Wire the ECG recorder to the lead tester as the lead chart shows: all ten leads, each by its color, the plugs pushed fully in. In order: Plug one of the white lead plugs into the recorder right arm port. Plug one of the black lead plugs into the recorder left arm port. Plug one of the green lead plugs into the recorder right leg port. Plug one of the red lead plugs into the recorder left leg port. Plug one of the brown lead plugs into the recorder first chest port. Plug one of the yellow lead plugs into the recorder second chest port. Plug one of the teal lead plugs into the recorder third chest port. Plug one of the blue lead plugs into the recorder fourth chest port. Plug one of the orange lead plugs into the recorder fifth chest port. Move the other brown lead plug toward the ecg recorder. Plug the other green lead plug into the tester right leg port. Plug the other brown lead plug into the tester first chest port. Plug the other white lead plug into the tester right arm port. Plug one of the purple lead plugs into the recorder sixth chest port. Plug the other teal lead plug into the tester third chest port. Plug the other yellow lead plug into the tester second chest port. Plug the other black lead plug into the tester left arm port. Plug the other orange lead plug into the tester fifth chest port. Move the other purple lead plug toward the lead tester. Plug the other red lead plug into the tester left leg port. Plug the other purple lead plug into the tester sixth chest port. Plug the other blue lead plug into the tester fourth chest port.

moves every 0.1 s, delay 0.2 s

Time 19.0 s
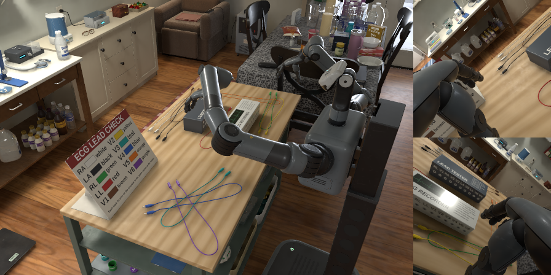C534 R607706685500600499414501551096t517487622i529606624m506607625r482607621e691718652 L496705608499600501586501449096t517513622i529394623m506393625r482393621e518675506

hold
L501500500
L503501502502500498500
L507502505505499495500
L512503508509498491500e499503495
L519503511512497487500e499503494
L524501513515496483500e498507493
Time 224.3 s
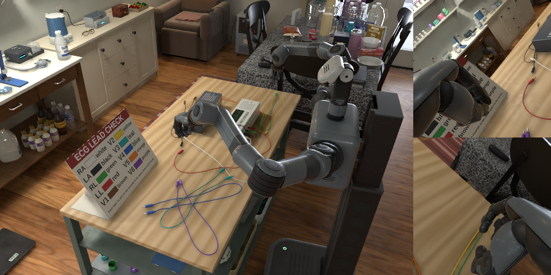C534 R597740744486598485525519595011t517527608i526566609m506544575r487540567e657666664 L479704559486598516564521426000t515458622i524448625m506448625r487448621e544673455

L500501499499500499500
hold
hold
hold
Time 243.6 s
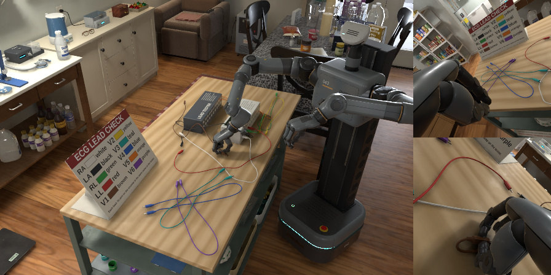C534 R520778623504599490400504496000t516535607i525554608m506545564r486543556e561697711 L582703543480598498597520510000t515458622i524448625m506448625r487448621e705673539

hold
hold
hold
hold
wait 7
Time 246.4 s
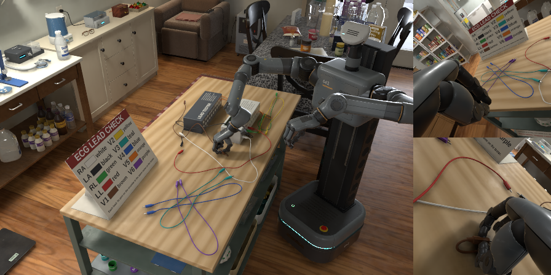C534 R520778623504599490400504496000t516535607i525554608m506545564r486543556e561697711 L582703543480598498597520510000t515458622i524448625m506448625r487448621e705673539

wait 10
Rt503511495i499490493m500500502r500499502
Rt502501500i500501498m500499507r500499505
Rt502493502i501510500r500498509
Rt502492501i501511501m500500506r500498508
R500500500500500501500t501492501i501510501m500500506r500499505
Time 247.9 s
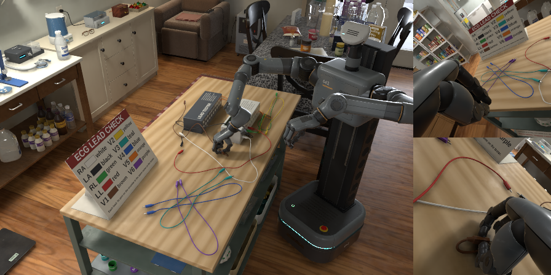C534 R520778623504599490400504496000t515535607i525555608m506544566r487542558e561697711 L582703543480598498597520510000t515458622i524448625m506448625r487448621e705673539

Rt500493501i500504501m500500504r500500502
R501498500r500500501
R500492500i500499500
R500484500
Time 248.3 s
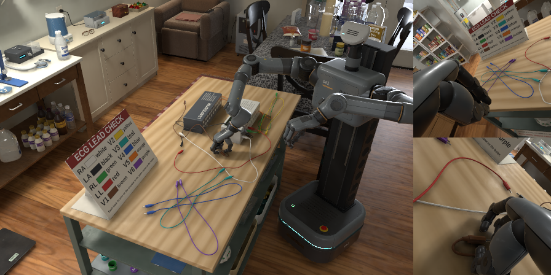C534 R520777623504599490400503496013t517526608i526567609m506544575r487540566e561697711 L582703543480598498597520510000t515458622i524448625m506448625r487448621e705673539

R500477500t500502500
R500474500t500503499
R500474500
R500478500
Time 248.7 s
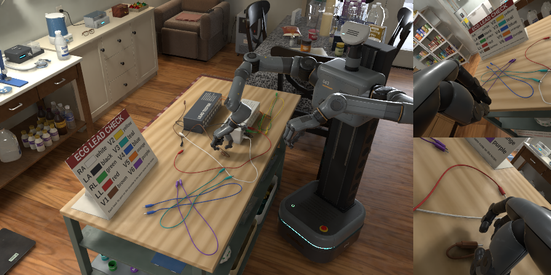C534 R520770623503599490400503496014t517525608i526566609m506544575r487540566e561695712 L582703543480598498597520510000t515458622i524448625m506448625r487448621e705673539

R500487500
hold
hold
hold
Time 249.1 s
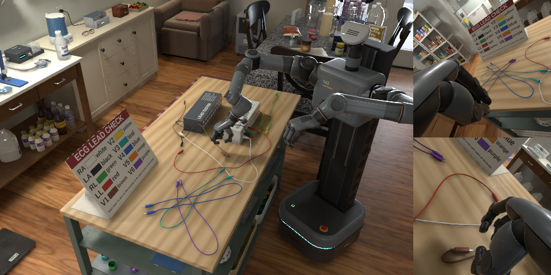C534 R520762623503599490400503496012t517527607i526566609m506544575r487540566e562691714 L582703543480598498597520510000t515458622i524448625m506448625r487448621e705673539

hold
R500486500500502500500
R500473500500507500500
R501470500498517499500
R501475500497526499500
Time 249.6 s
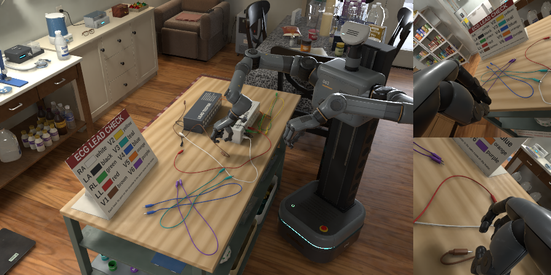C534 R520758623503599490400503499012t517527607i526566609m506544575r487540566e562691714 L582703543480598498597520510000t515458622i524448625m506448625r487448621e705673539

R501479500497530500500
R501481500497532500500
R503483500497532500500
R507485499497532501500
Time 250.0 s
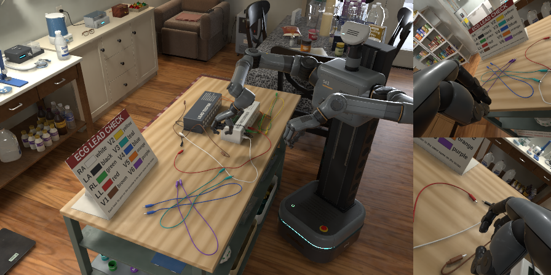C534 R520748623499599485407505536012t517527607i526566609m506544575r487540566e561688709 L582703543480598498597520510000t515458622i524448625m506448625r487448621e705673539

R511488499497533502500
R514491498497533502500
R516494497497533502500e500492474
R517496497498532502500e502483473
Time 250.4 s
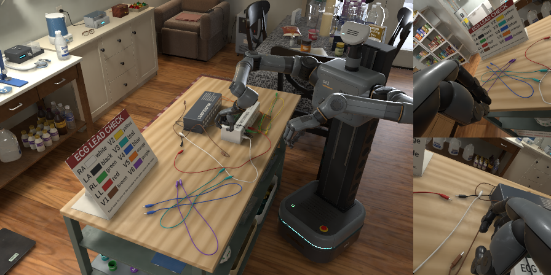C534 R523742623491598482430506571012t517527607i526566609m506544575r487540566e560687700 L582703543480598498597520510000t515458622i524448625m506448625r487448621e705673539

R517496497499532503500e504481473
R518497497499532503500e505483474
R519498497498532503500e505487476
R520498496499532503500e506488477
